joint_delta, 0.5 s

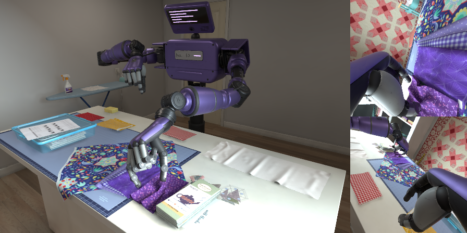R joints 89 44 -73 134 65 -75 66, 581 -83 244, 0 18 -98, 88 46 8, 25, tips 26 46 218, 37 118 220, 2 76 129, -18 70 116, -38 68 104. L joints 70 28 -52 53 -143 52 165, 1132 513 58, 27 44 -86, -89 45 -5, 47, tips 26 -31 218, 31 -133 220, 7 -76 130, -17 -71 116, -37 -69 104. Torso joints 505. Camera 1711 1101 591, -74 -59 -32, -62 79 -2

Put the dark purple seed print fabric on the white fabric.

R500500500500500499500499t500500500i499499500m500500500r500500500l501500500 L462561530542711410185503t500503500i501498500m500500500r500500500l500500500
